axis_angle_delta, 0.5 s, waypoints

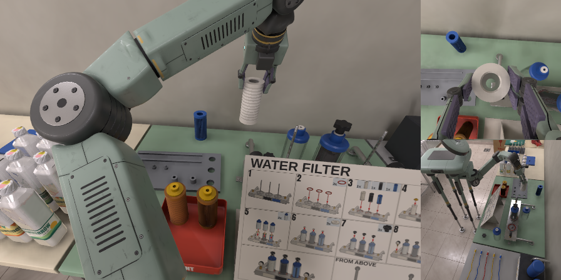R 761 -127 343, 50 -3 -86, -6 -100 -1, 53. Base. Camera 243 -1 545, 79 -1 -61, -1 -100 0

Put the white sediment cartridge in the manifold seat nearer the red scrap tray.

position: -5.9 -11.4 3.3; rotation: -0.06 0.04 -1.00 3.9; gripper: 4.9
base: 0.0 0.0 0.0
